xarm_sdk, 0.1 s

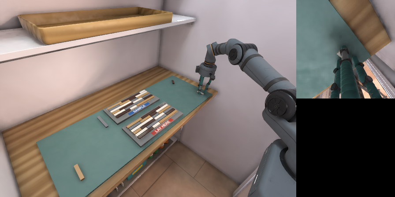R 577 -430 31, 0 -3 -100, 2 -100 3, 38. Camera 256 472 612, 54 -58 -61, -71 -70 4
arm.set_servo_cartesian([577.4, -429.8, 30.5, 178.4, 0.3, 1.0])
arm.set_gripper_position(254)

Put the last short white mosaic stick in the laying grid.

arm.set_servo_cartesian([577.5, -428.8, 29.5, 178.4, 0.3, 1.0])
arm.set_gripper_position(124)
